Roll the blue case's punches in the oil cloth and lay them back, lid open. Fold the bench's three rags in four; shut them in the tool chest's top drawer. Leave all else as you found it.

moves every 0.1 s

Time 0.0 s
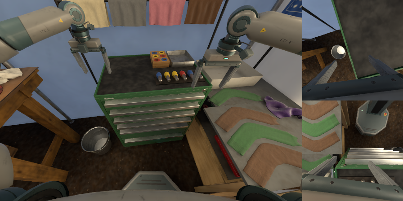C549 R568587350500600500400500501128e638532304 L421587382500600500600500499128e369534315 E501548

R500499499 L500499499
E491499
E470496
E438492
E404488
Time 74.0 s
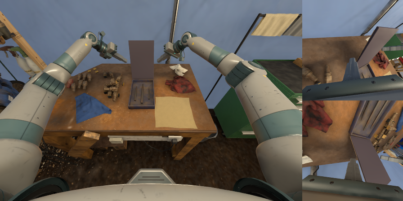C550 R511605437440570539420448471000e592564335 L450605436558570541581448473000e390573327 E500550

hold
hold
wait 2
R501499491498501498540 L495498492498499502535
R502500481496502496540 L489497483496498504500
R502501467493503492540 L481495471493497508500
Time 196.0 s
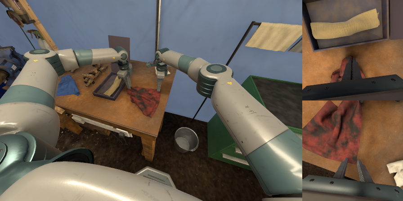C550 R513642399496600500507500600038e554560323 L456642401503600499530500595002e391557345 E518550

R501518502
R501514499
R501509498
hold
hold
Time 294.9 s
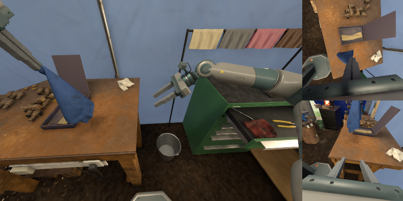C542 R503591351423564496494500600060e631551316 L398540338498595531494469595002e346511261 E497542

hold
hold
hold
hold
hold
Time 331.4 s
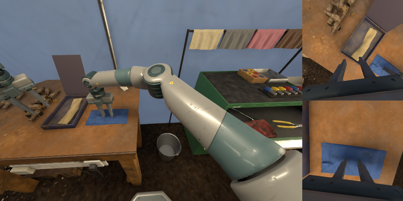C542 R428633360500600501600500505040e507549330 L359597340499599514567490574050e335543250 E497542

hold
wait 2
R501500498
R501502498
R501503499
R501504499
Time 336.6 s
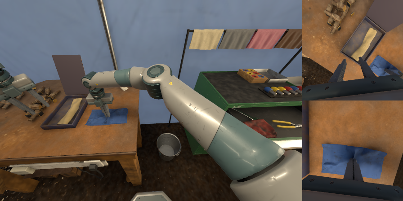C542 R428634360500600501600500506002e506549330 L359597340499599514567490574050e335543250 E497542

hold
hold
hold
hold
R502500499
hold
hold
hold
R501500499500500500529
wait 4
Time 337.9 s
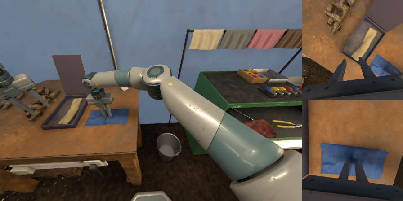C542 R428634360500600501600500505030e506550330 L359597340499599514567490574050e335543250 E497542

hold
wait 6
R501496498
R501493498
R501489498500499501500
R501488498
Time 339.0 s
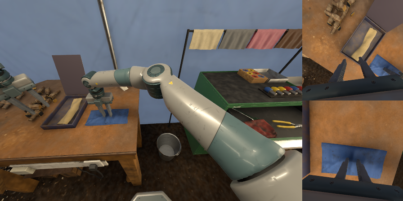C542 R428633360500600501600500506031e507549330 L359597340499599514567490574050e335543250 E497542

R502490498
hold
hold
R501498499
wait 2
R502499499500500500534
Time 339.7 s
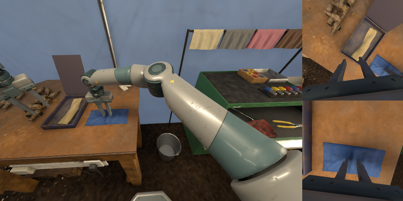C542 R428631360499600501600500506031e507547330 L359597340499599514567490574050e335543250 E497542

R502501499
R502503499500499500500
R502504499
R502505499
R502505499
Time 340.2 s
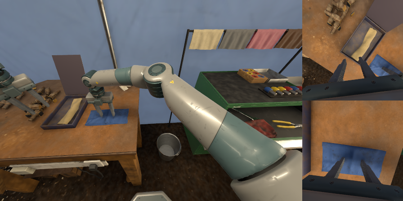C542 R428632360500600500600500507065e507548330 L359597340499599514567490574050e335543250 E497542

R502505499
R502504499
hold
hold
hold
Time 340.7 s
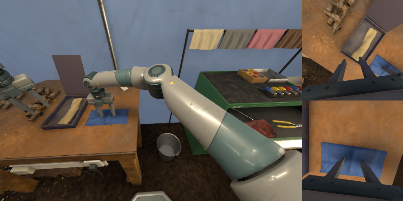C542 R428634360500600500600500507065e507549330 L359597340499599514567490574050e335543250 E497542

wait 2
R501501499
R501503499
R501504499
R501505498
hold
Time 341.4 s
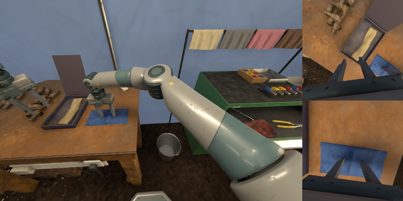C542 R428634360500600501600500507065e507550330 L359597340499599514567490574050e335543250 E497542

R501504499
hold
hold
R501504498500499500497
hold
R501503498500500500497
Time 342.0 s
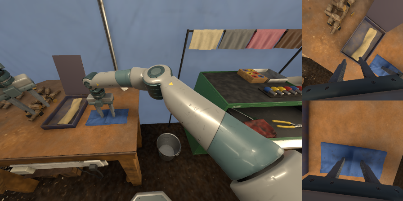C542 R428634360500600501600500508060e507550330 L359597340499599514567490574050e335543250 E497542

hold
R502503499500500500497
hold
R502503499500500500497
hold
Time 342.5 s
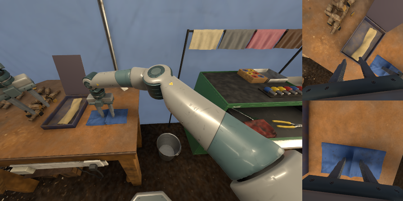C542 R428634360500600501600500507055e507550330 L359597340499599514567490574050e335543250 E497542

R502503499500500500497
hold
R502503499500500500497
hold
R501503499500500500497
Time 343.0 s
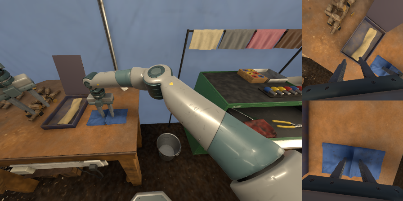C542 R428634360500600500600500507047e507550330 L359597340499599514567490574050e335543250 E497542

hold
R501503498500500500497
hold
R502503498501500500497
hold
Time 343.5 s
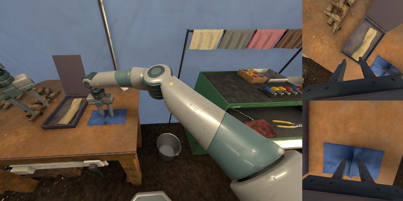C542 R428634360500600501600500507042e507550330 L359597340499599514567490574050e335543250 E497542

R502503499500500500497
hold
R501503499500500500497
hold
R501503499500500500497
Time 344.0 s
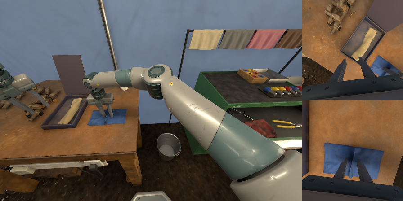C542 R428634360500600501600500507034e507550330 L359597340499599514567490574050e335543250 E497542

hold
R502503499500500500497
hold
R502503499500500500497
hold
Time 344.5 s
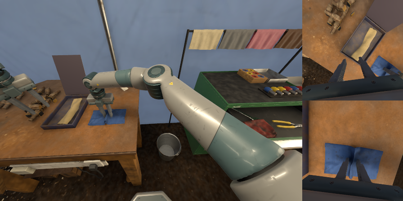C542 R428634360500600501600500507030e507550330 L359597340499599514567490574050e335543250 E497542

R501503498500500500497
hold
R501503498500499500497
hold
R502503499500500500497
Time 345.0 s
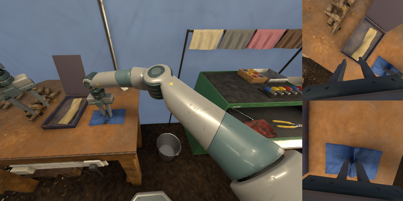C542 R428634360500600501600500508023e507550330 L359597340499599514567490574050e335543250 E497542

hold
R502503499500500500497
hold
R501503498500500500497
hold
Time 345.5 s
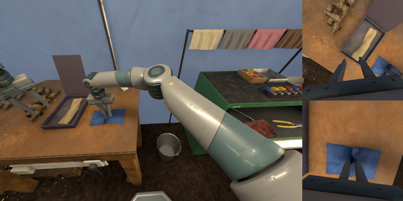C542 R428634360500600501600500507018e507550330 L359597340499599514567490574050e335543250 E497542

R501504498500500500497
hold
R501503499500500500497
hold
R502503499500500500497
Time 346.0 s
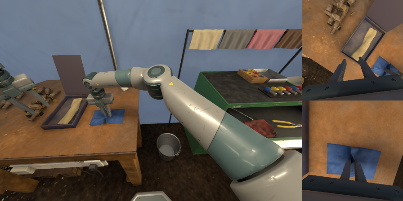C542 R428634360500600501600500507012e507550330 L359597340499599514567490574050e335543250 E497542

hold
R502503499500500500497
hold
R501503498500500500497
hold
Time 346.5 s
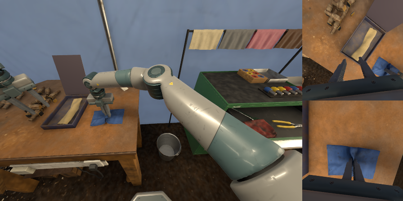C542 R428634360500600501600500507006e507550330 L359597340499599514567490574050e335543250 E497542

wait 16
R501500499
hold
R502501498
R502501498
hold
hold
hold
hold
hold
hold
hold
hold
hold
hold
hold
hold
R502499499
R502498499
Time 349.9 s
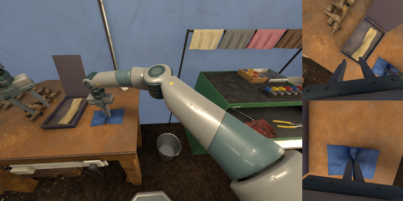C542 R428634360500600501600500507005e507550330 L359597340499599514567490574050e335543250 E497542

hold
R501498498
R501498498500500500495
hold
hold
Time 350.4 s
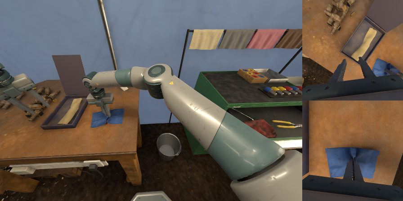C542 R428634360500600500600500507003e507549330 L359597340499599514567490574050e335543250 E497542

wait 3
R501494499
R501488499
R502479499501500500500
R502471499
R502466499
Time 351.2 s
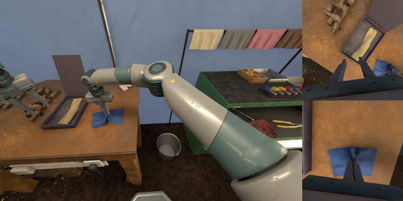C542 R428629360500600501600500507003e508546330 L359597340499599514567490574050e335543250 E497542

R502464499
R502464498
R503464498501501500500
R506466498
R510468497
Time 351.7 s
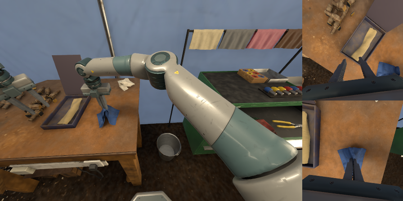C542 R429616360500600502600500507003e509538330 L359597340499599514567490574050e335543250 E497542

R516470496
R521472495
R525474495
R526475495
R523478495
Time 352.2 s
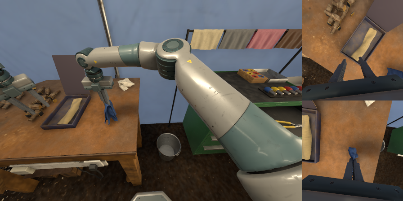C542 R436606359500600503600500506003e518530333 L359597340499599514567490574050e335543250 E497542

R518482495
R512489496
hold
hold
hold
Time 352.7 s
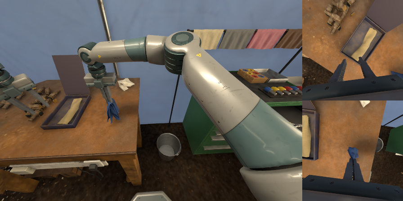C542 R440601358500600502600500506003e523526334 L359597340499599514567490574050e335543250 E497542

hold
hold
hold
hold
hold
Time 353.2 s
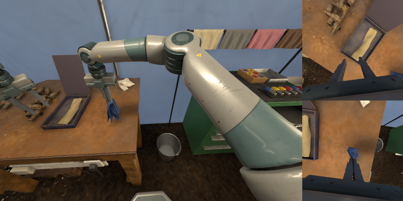C542 R440601358500600502600500506003e523526334 L359597340499599514567490574050e335543250 E497542

hold
hold
hold
hold
hold
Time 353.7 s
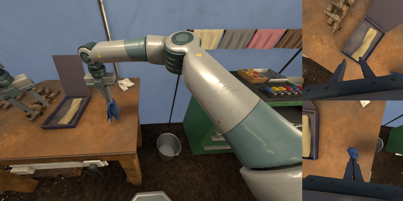C542 R440601358500600502600500506003e523526334 L359597340499599514567490574050e335543250 E497542

hold
hold
R512498498 L503498500500498500490
R525497496 L504498502500495499500
R544496495500500499500 L507498504501491498500
R559495493 L510497506501488498500
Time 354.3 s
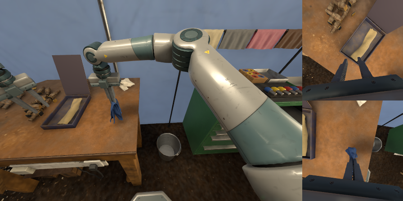C542 R448601357500600503600500506003e529525335 L360597341499599515562489578040e336542251 E497542

R568495492 L511497507502486498500
R572494491499500499500 L511497508502485498500
R573495490499500498500 L511497508502485497500
R574495490 L511497508502485497500
R574495490 L511497508502485497500
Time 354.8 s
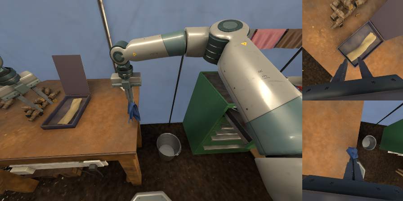C542 R474599354501600503600498506003e554520338 L363596345500599517545485588040e336542253 E497542

R574494490499500498500 L511497508502485497500
R574494490e564491491 L511497508502485497500
R574495490499500498500e563492488 L511497508502485498500
R574495491500500498500e562495486 L510497508502485498500
R574495491500501498500e563497483 L510497508502485498500
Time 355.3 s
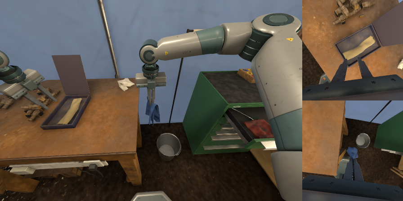C542 R502597351503600502600497507003e580516335 L367596348499598519526482595040e336541256 E497542

R574495491500501498500 L510497508502485497500
R574495490 L511497508502485497500
R574495490499500498500 L511497508502485497500
R573495490 L511497508502485497500
R574495491499500497500 L512497509502485497500
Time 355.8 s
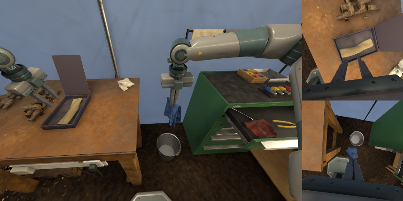C542 R530596348505600502600495506003e606517326 L370595352499598521506479598040e337540259 E497542

R573496492e557506466 L512498510502485497500
R574497493500500497500 L514498512502484497500e506492515
R574498494501500497500 L516498513502484496500
R574499494501500497500 L519498515502485496500
R575500495500500497500 L520499516502485496500
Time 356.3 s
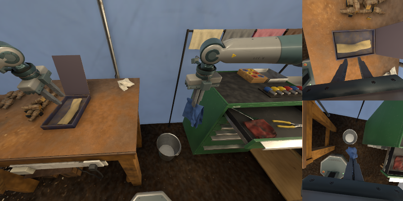C542 R555595347508600502600492506003e628520312 L375595356499597523487477596040e339538264 E497542

R574500496500500497500 L521499517503485496500
R574500496500500496500e542516457 L520499518503485496500
R574500496e538517457 L520498517503484495500
R574500496501500496500e536517456 L520498518503484495500
R574500496501500496500e533520457 L520498518503484495500
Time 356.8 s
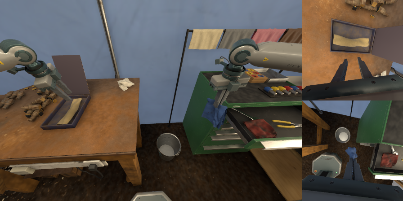C542 R586595346511599503599489506003e645527294 L383595364500596526464475590040e342536271 E497542

R574500496501500496500e530519457 L520499518503485496500
R574501496500500496500 L520500517503485496500
R570500496500501496500 L519500517503486496500
R552500496 L514499512502489496500
hold
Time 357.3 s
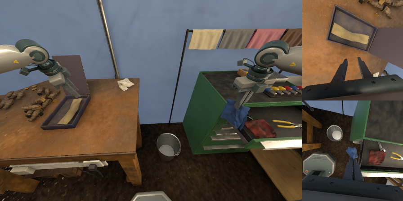C542 R610596345515599503599485505003e656535279 L389595370499596529448475582040e345534278 E497542

hold
hold
hold
hold
hold
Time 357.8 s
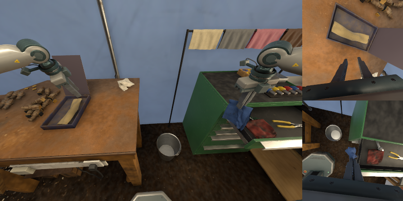C542 R613596345516599503599484505003e657536277 L390595371500596530445475580040e345534279 E497542

hold
R499499499
L499500499
hold
hold
